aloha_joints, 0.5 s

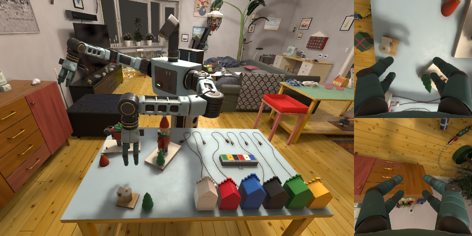R joints 112 69 -93 98 81 -86 -32, 554 -387 303, 45 -12 -88, 47 87 13, 40, tips 18 -28 131, 19 28 131, -19 27 131, -19 -27 131. L joints 89 48 -86 87 -91 91 -88, 539 247 156, 3 -3 -100, -60 -80 0, 77, tips 18 47 131, 19 -46 131, -19 -46 131, -19 46 131. Torso joints 633. Base. Camera 790 694 607, -66 -57 -49, -67 74 5
[1.558, 0.839, -1.501, 1.514, -1.582, 1.585, -1.540, 0.69, 0.018, 0.047, 0.131, 0.019, -0.046, 0.131, -0.019, -0.046, 0.131, -0.019, 0.046, 0.131, 1.962, 1.203, -1.622, 1.702, 1.421, -1.504, -0.562, 0.35, 0.018, -0.028, 0.131, 0.019, 0.028, 0.131, -0.019, 0.027, 0.131, -0.019, -0.027, 0.131, 0.633, 0.000, 0.000, 0.000]

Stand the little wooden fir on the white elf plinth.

[1.515, 0.977, -1.495, 1.440, -1.676, 1.452, -1.123, 0.70, 0.018, 0.047, 0.131, 0.019, -0.046, 0.131, -0.019, -0.046, 0.131, -0.019, 0.047, 0.131, 1.962, 1.202, -1.622, 1.701, 1.421, -1.505, -0.562, 0.35, 0.018, -0.028, 0.131, 0.019, 0.028, 0.131, -0.019, 0.028, 0.131, -0.019, -0.027, 0.131, 0.633, 0.000, 0.000, 0.000]
